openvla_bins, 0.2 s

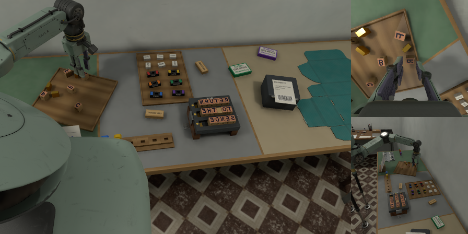R -350 -184 1113, -7 60 79, 51 -66 55, 31. Base. Camera 865, 7 -60 -80

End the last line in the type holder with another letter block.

128 129 130 128 128 128 67 128 128 128
